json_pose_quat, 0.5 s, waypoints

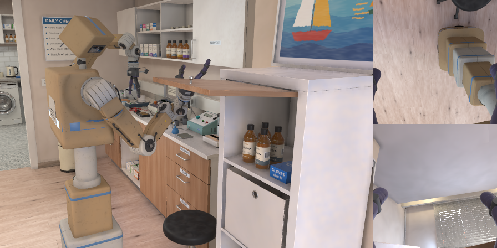R 391 -345 1491, -1 -58 82, -98 -16 -13, 112, tips 0 -65 146, 0 63 147. L 351 281 1297, 0 0 -100, 0 -100 0, 126, tips 0 75 146, 0 -74 147. Camera -287 -1518 1578, 46 85 -24, 88 -48 0
{"right": {"position": [0.391, -0.345, 1.491], "rotation": [0.600, 0.186, -0.240, 0.740], "gripper": 0.112, "thumb": [0.000, -0.065, 0.146], "index": [0.000, 0.063, 0.147]}, "left": {"position": [0.351, 0.281, 1.297], "rotation": [0.000, 1.000, 0.000, -0.001], "gripper": 0.126, "thumb": [0.000, 0.075, 0.146], "index": [0.000, -0.074, 0.147]}}

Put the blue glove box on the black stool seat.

{"right": {"position": [0.412, -0.316, 1.388], "rotation": [0.526, 0.259, -0.124, 0.800], "index": [0.000, 0.064, 0.147]}, "left": {"position": [0.351, 0.282, 1.296], "rotation": [0.000, 1.000, 0.000, 0.000]}}
